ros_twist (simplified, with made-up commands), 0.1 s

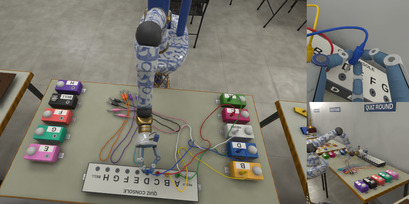R 769 12 124, 98 14 -17, 13 -99 -2, 16, tips 0 -18 146, 13 7 145, -14 8 145. Base. Camera 857 23 844, -49 -1 -87, -7 100 3

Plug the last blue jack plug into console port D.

twist: {linear: {x: 0.001, y: -0.009, z: -0.035}, angular: {x: 0.00, y: 0.00, z: 0.00}}
gripper: {position: 0.001}
thumb: {thumb_x: 0.000, thumb_y: 0.000, thumb_z: 0.000}
index: {index_x: 0.000, index_y: 0.000, index_z: 0.000}
middle: {middle_x: 0.000, middle_y: 0.000, middle_z: 0.000}
cmd_vel: {linear: {x: 0.000, y: 0.000}, angular: {z: 0.00}}
